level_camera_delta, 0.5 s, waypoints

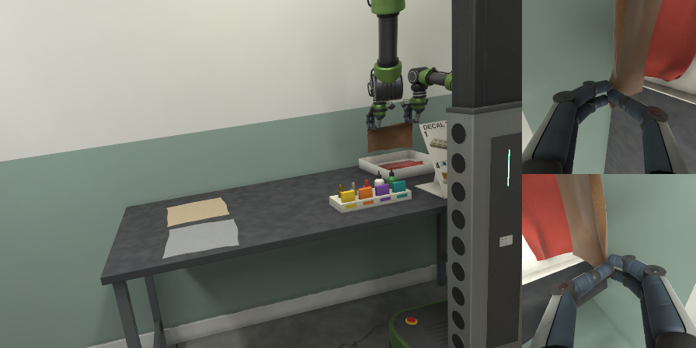R 704 312 1939, -13 77 63, -16 -64 75, 0, tips 0 -4 141, 12 7 144, -12 7 144. L 506 312 1895, -13 77 63, 16 64 -75, 0, tips 0 6 141, 12 -7 145, -12 -6 144. Base. Camera 1331, -3 25 97, 99 12 0

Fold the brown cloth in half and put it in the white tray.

R502512508499500500500t500514492i500486493m500487493 L503511508499500500501t500484491i500515492m500514493 B500500500
